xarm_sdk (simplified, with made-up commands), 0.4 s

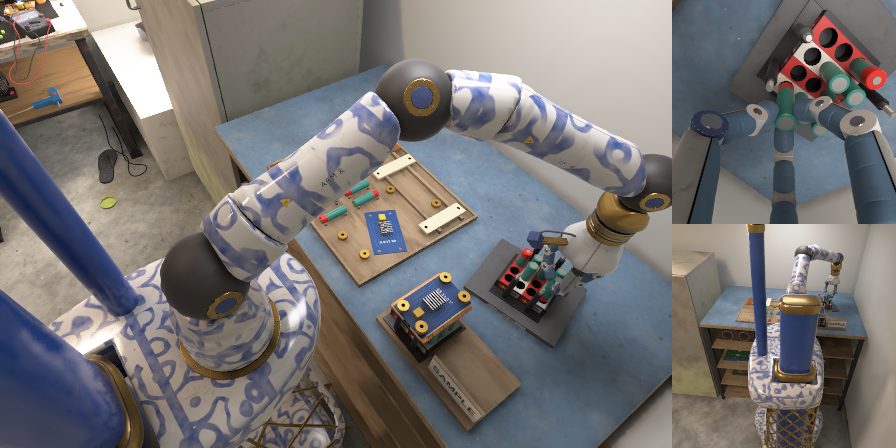R 562 -269 959, -2 1 -100, 95 32 -2, 14, tips 0 -14 146, 14 8 146, -13 7 147. Base. Camera 16 -317 1597, 38 48 -79, 79 -61 2
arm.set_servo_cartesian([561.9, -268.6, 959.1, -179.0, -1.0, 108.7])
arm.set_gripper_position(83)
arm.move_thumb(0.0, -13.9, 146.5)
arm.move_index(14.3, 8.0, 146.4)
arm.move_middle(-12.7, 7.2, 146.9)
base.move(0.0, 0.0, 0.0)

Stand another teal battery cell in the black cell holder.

arm.set_servo_cartesian([561.9, -268.4, 949.7, -180.0, 1.0, 108.7])
arm.set_gripper_position(3)
arm.move_thumb(0.0, -8.8, 143.7)
arm.move_index(6.6, 4.3, 142.7)
arm.move_middle(-3.7, 4.2, 142.9)
base.move(0.0, -0.2, 0.0)
